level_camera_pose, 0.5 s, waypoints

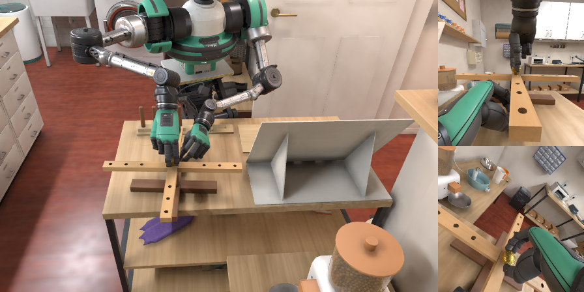R -113 634 775, -1 100 1, 4 1 -100, 26, tips 12 26 124, 25 66 125, 6 69 126, -10 43 56, -22 42 51. L -105 721 877, -55 63 -55, -33 44 83, 4, tips 16 -37 124, 24 -57 126, 6 -57 125, -10 -40 66, -22 -39 60. Base. Camera 757, 2 61 80, 100 -3 0
R472658444499600501504501400026t500500500i500500500m500500500r500500500l500500500 L474680469445563445467544583004t500500500i500500500m500500500r500500500l500500500 B500500500

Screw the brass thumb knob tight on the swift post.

R471659444499600501581501441041t502492500i500507500m500506500r500498504l500498503 L474682469446564446467543584016t492512502m500499501r500499499l501500499
